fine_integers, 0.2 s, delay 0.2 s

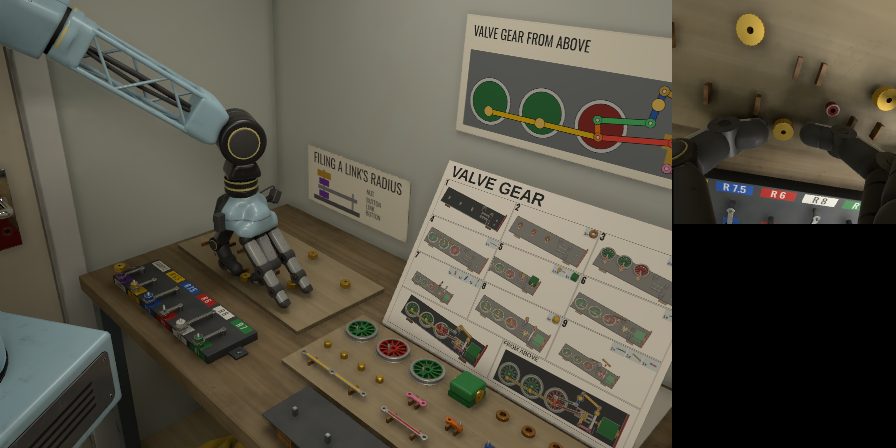R 701 -16 18, -1 0 -100, -38 -93 0, 27, tips 0 -26 158, 30 123 159, 0 24 160, -30 122 159. Base. Camera -212 -430 612, 87 23 -44, 26 -97 1
70149,-1636,1802,-30798,6031,103,2723,0,-2609,15806,3034,12272,15885,0,2443,15985,-3034,12218,15928,0,0,0

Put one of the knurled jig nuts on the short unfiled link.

70141,-1630,1312,-30801,6033,88,2753,0,-2609,15732,3034,12467,15756,0,2451,15977,-3034,12525,15626,-2,1,-2
